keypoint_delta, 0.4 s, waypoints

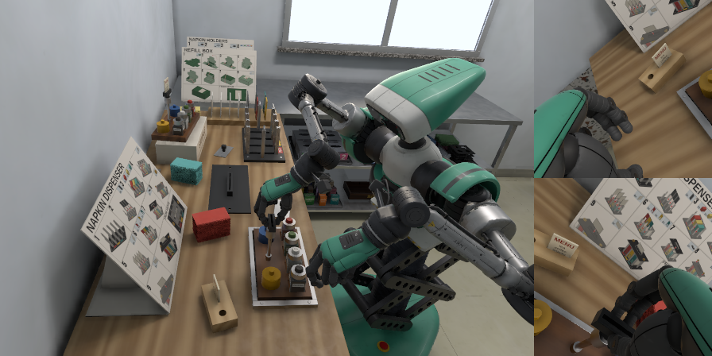R 52 591 736, -5 100 0, -99 -5 -10, 12, tips 14 32 124, 23 60 125, 4 58 125, -10 43 56, -22 42 51. L 168 552 512, 0 100 1, 100 0 9, 35, tips 15 -22 124, 24 -72 125, 6 -72 125, -10 -40 66, -22 -39 59. Base. Camera 751, 4 53 85, 100 -7 0

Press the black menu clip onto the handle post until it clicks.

R500505500487499499511501500t503530488i498488495m501483491r500500500l501500501 L500500500495500499504500500t500500500m500500500r500500500l500500500 B500500500
